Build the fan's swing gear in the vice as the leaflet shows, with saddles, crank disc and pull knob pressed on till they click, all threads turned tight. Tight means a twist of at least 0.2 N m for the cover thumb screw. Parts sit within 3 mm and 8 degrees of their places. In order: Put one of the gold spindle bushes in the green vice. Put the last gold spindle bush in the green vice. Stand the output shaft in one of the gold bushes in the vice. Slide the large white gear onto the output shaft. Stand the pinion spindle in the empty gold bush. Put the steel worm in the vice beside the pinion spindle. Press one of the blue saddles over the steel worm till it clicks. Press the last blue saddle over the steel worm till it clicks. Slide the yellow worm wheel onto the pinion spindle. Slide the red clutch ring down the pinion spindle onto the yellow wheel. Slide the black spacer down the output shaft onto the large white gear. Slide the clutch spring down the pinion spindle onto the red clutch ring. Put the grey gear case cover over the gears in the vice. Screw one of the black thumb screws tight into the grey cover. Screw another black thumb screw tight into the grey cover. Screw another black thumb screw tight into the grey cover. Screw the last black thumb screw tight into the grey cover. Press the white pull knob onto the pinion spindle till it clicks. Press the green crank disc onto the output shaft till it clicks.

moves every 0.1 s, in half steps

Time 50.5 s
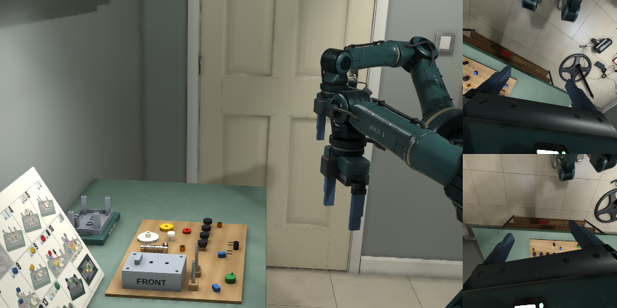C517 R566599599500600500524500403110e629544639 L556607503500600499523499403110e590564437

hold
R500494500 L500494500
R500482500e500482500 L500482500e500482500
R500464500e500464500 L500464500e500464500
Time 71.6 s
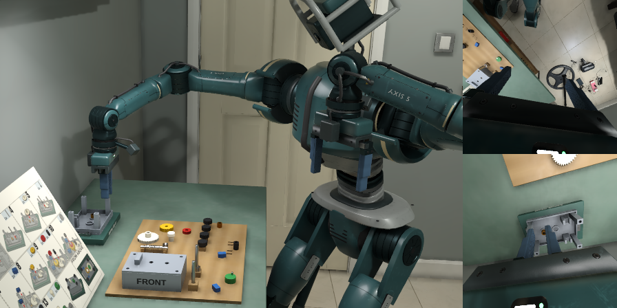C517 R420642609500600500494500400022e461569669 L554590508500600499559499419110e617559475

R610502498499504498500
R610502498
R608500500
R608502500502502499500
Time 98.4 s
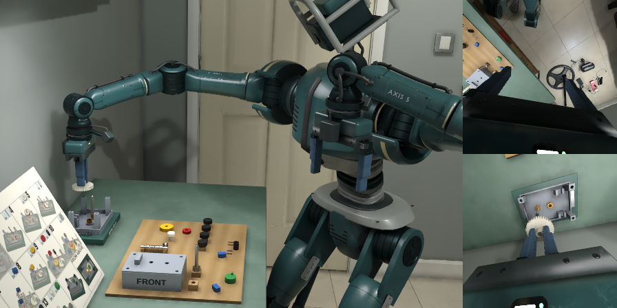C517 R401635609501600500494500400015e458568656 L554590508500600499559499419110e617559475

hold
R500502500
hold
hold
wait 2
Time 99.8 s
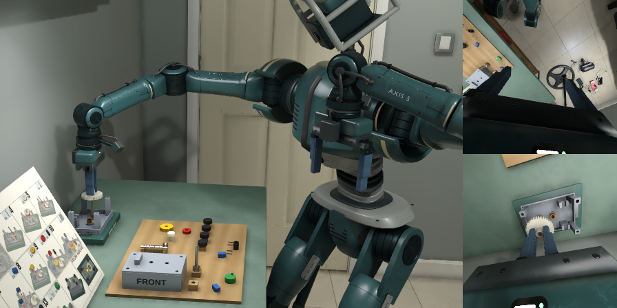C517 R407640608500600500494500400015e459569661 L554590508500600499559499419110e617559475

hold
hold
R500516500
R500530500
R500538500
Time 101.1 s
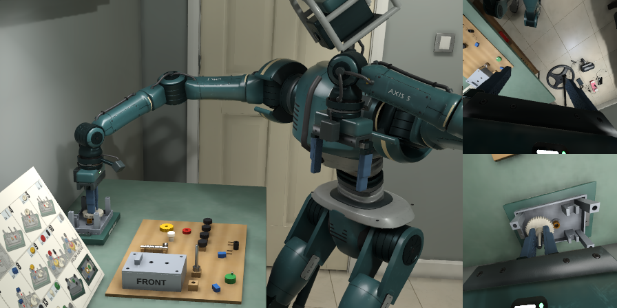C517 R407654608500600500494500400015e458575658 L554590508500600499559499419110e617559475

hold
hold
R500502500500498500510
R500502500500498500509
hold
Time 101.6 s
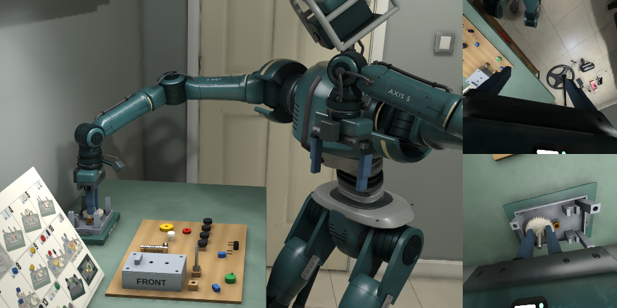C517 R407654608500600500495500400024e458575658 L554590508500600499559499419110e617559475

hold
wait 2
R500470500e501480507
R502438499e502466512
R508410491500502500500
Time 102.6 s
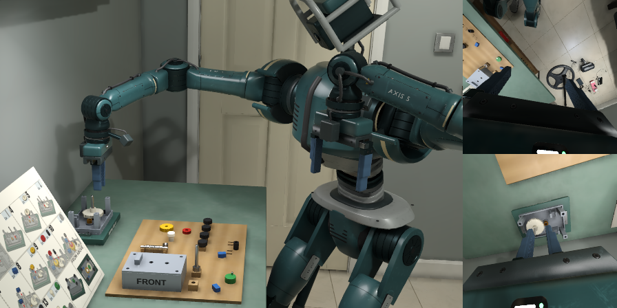C517 R416633601500600500493500400024e459566661 L554590508500600499559499419110e617559475

R586496422e495484475
R585500423499502498500e493488467
R585500423
R586500422499502498500
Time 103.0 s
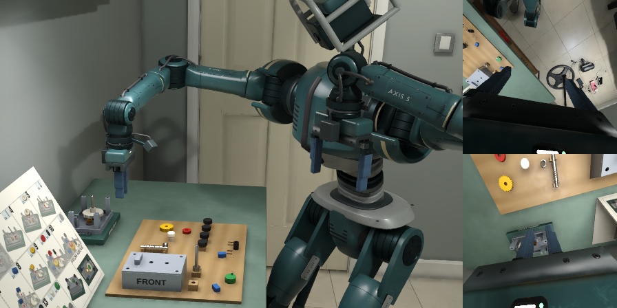C517 R432632587500600500492500400024e458563655 L554590508500600499559499419110e617559475

R586502422500502500500
R583500422500502500500
R583500422499502498500e497490430
R586500422499502498500
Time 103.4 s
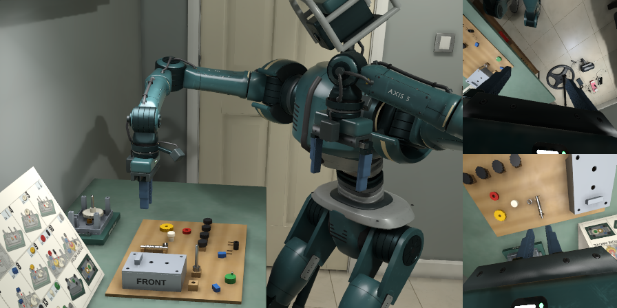C517 R453632569500600500490500400024e457562642 L554590508500600499559499419110e617559475

R585500423500502500500
R585500423500502500500
R585500423e514494416
R585502423499502498500
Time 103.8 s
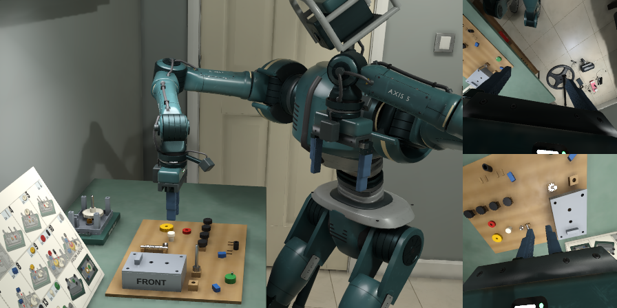C517 R469632555500600500489500401024e459561625 L554590508500600499559499419110e617559475

R580506427
R558522448
R533536471498502501500
R512528490
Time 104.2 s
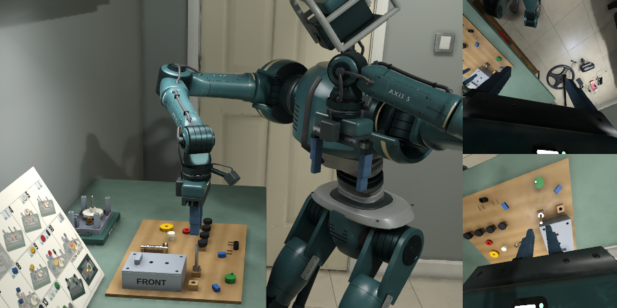C517 R483635543500600501488501401024e463564612 L554590508500600499559499419110e617559475

hold
hold
hold
hold
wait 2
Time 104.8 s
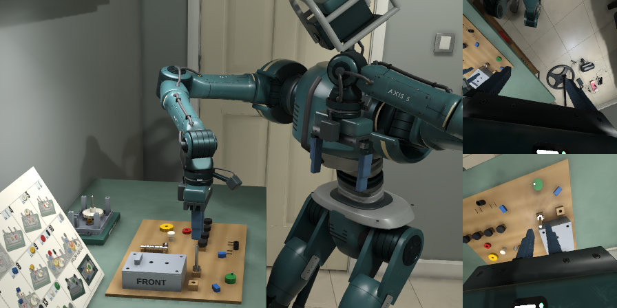C517 R484638542500600500487500401024e463564612 L554590508500600499559499419110e617559475

R499518498500500500496
R499534498
R499542498
R500538497
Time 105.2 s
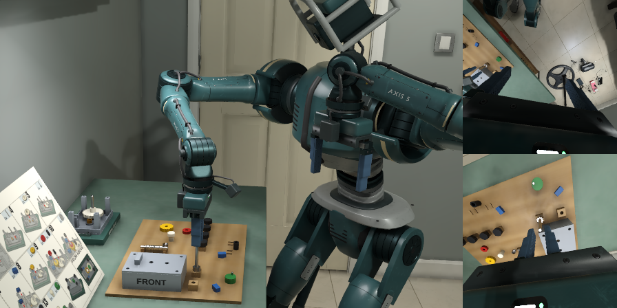C517 R484643542500600500487500401020e463568611 L554590508500600499559499419110e617559475

R500536500e502514493
R501532502e502514493
R500520500e502506496
hold
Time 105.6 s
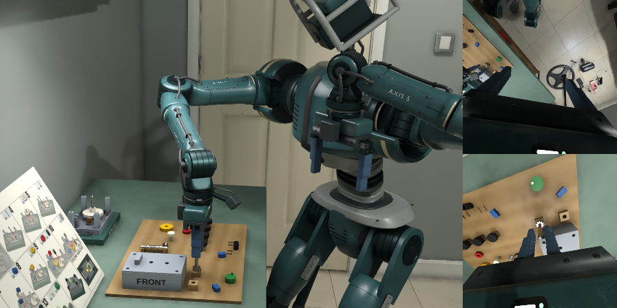C517 R484650542500600500487500401020e464570610 L554590508500600499559499419110e617559475

hold
hold
R500500500500498500480
hold
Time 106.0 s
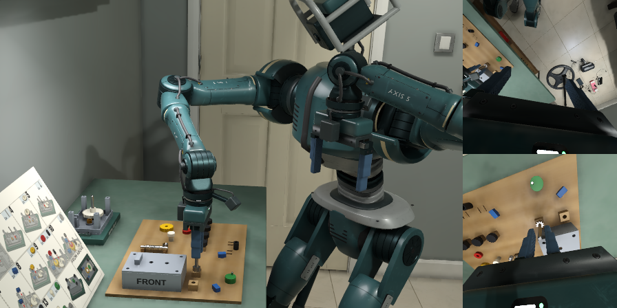C517 R484650542500600500488500401016e464570610 L554590508500600499559499419110e617559475

hold
hold
hold
hold
R500480500
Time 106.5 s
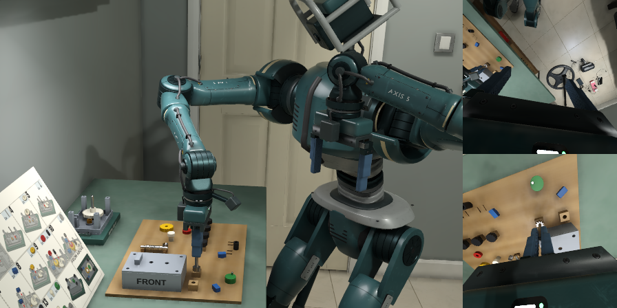C517 R484650542500600500488500401007e464570610 L554590508500600499559499419110e617559475

R500456500
R500426500500502500500
R495408504
R477406516
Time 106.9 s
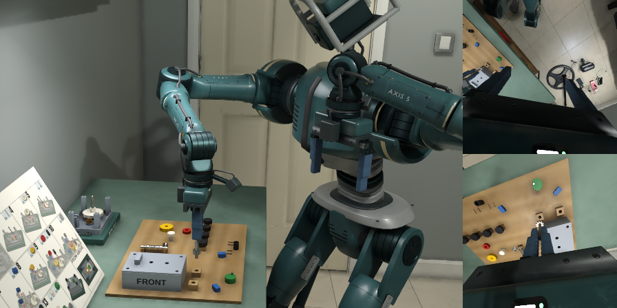C517 R484636542500600500487500401007e463564612 L554590508500600499559499419110e617559475

R457422533502498499500e489456547
R435454550
R421482562500498500500
R415498567500498500500
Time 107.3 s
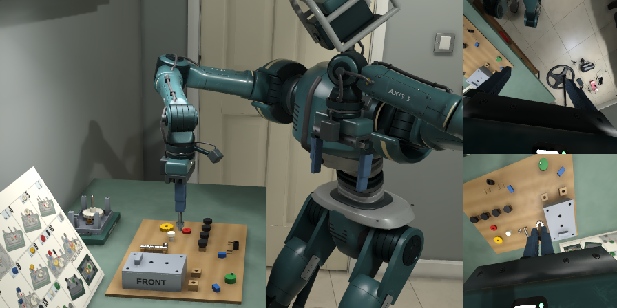C517 R471625551500600500489500401007e460558624 L554590508500600499559499419110e617559475

R413500568
R413500568500498500500e492502566
R415500567
R414500565501498502500
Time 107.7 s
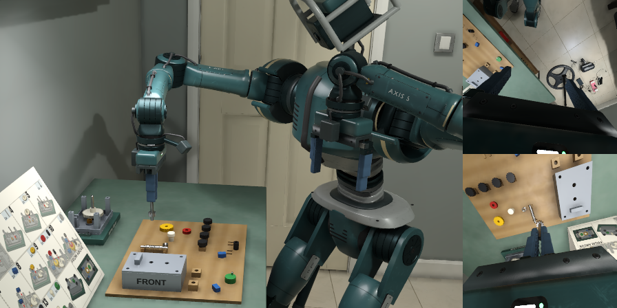C517 R455625563500600499490499400007e458559639 L554590508500600499559499419110e617559475

R413502568501498502500
R413500568
R415500567500498500500e503506542
R414500565e504504533
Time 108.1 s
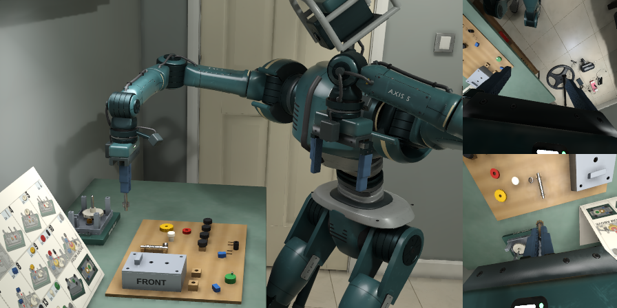C517 R435625578500600499492499400007e458562650 L554590508500600499559499419110e617559475

R414500565501498502500e503504526
R413500568501498502500e502508522
R415500567e501508514
R418506564500498500500e499512506
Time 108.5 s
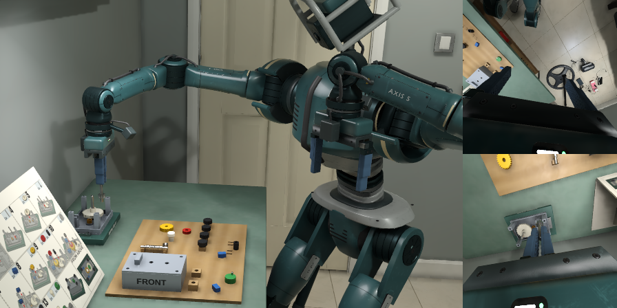C517 R416626592500600499493499400007e458563654 L554590508500600499559499419110e617559475

R427518557e499514498
R452540536501498502500e499520496
R479556515e498520491
R496560501
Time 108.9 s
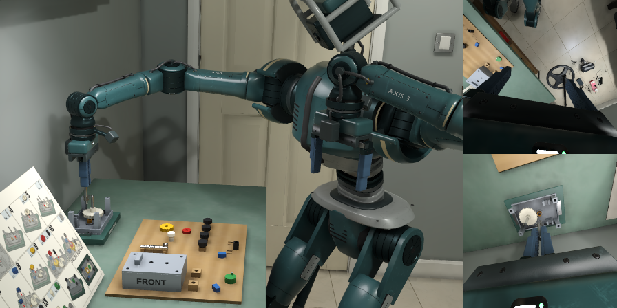C517 R406633600500600500494500400007e457567653 L554590508500600499559499419110e617559475

R500550500
R500530500
hold
R502500499
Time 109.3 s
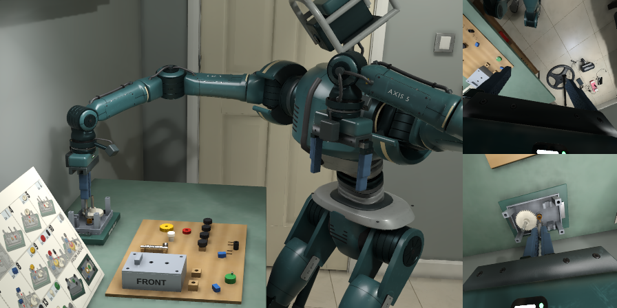C517 R405640600500600500494500400007e457570652 L554590508500600499559499419110e617559475

hold
hold
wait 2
R506510501
R510520500
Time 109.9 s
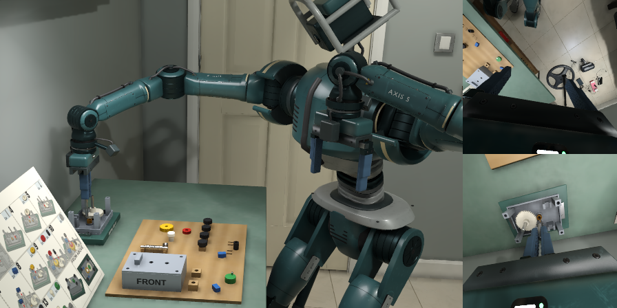C517 R406641600500600500494500400007e457570653 L554590508500600499559499419110e617559475

R510520500
R504514499
hold
R500502500
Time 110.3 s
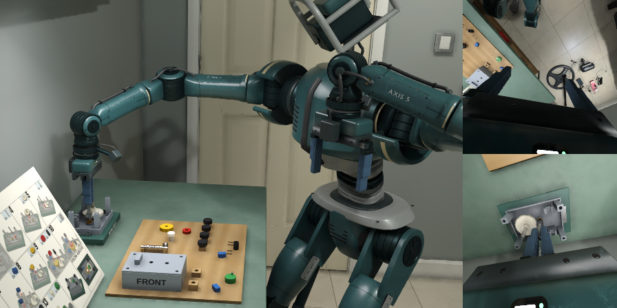C517 R407644600500600500494500400007e457571653 L554590508500600499559499419110e617559475

hold
hold
R500504500
R500510500
R500512500
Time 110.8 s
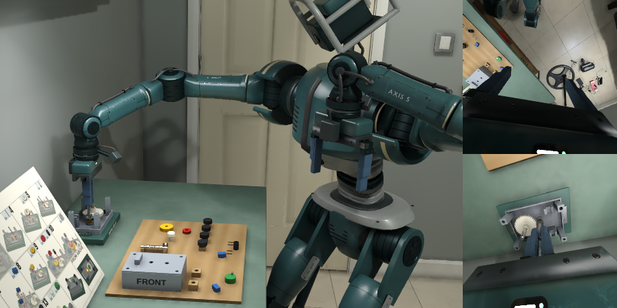C517 R407645600500600500494500400007e457572653 L554590508500600499559499419110e617559475

R500510500
R500506500
hold
hold
R500504500499500498510
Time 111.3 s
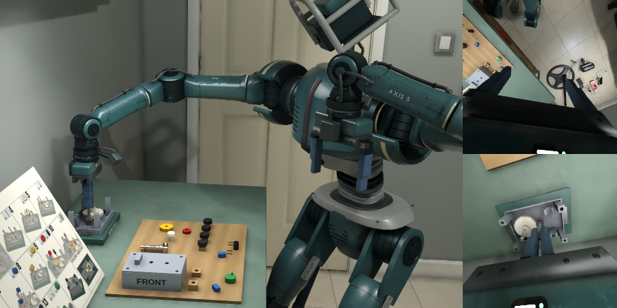C517 R407646600500600500494500400007e457572653 L554590508500600499559499419110e617559475

hold
hold
hold
hold
hold
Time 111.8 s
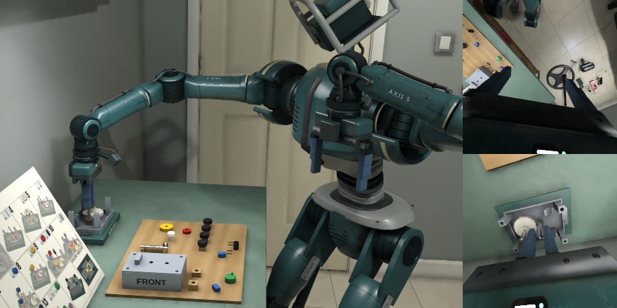C517 R407646600500600499494499400017e457573653 L554590508500600499559499419110e617559475

R502470499
R506446495
R535446477
R566466457e502474509
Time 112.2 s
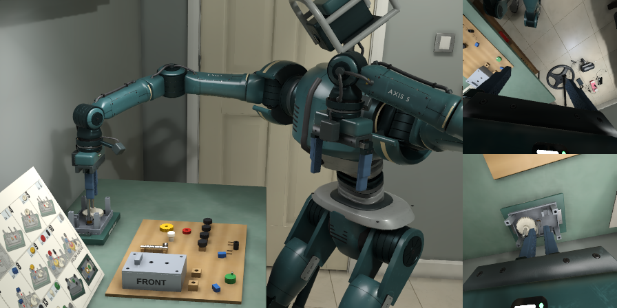C517 R412638596500600499494499400017e458569655 L554590508500600499559499419110e617559475

R584482445
R590494442
R593500440
R593500440
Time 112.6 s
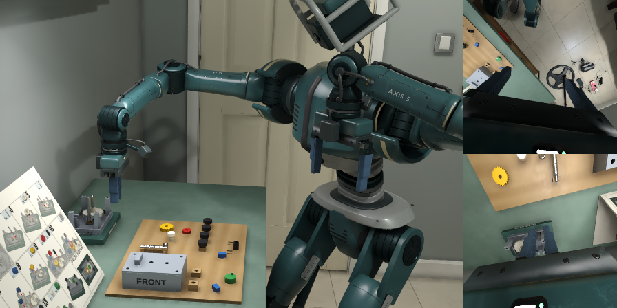C517 R431636585500600499494499400017e458566654 L554590508500600499559499419110e617559475

R593502440e496490470
R591504441e495492463
R582518446e496500460
R573534453500498500500e496512457
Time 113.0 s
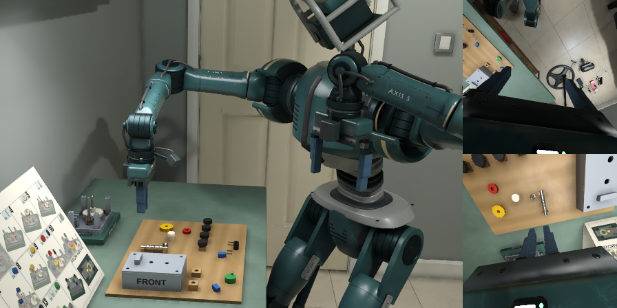C517 R449639574500600500494500400017e457565647 L554590508500600499559499419110e617559475

R552554468e497520461
R530562480
R514564491
R506554498
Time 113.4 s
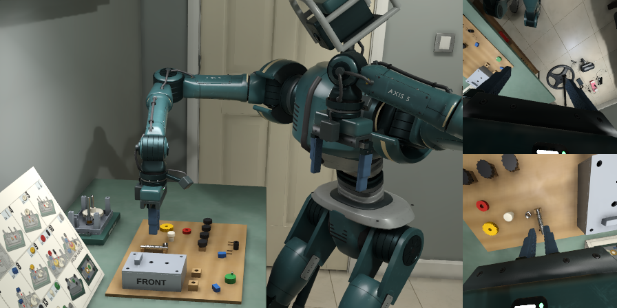C517 R455650570500600500495500400017e457570641 L554590508500600499559499419110e617559475

R500532500
hold
R500500500
hold
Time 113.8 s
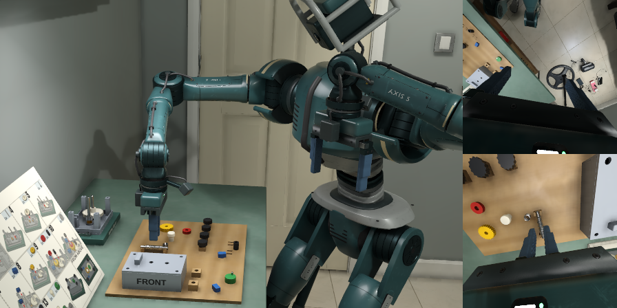C517 R456654570500600500495500400017e457573640 L554590508500600499559499419110e617559475

hold
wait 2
R499518498500500500507
R499536498
R502544499
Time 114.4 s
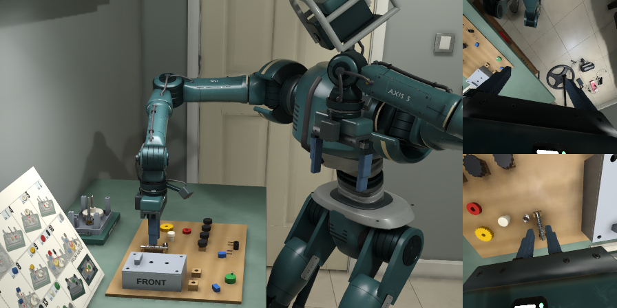C517 R455657570500600500495500400024e457574640 L554590508500600499559499419110e617559475

R502536499
R500522500
R500508500
R500502500
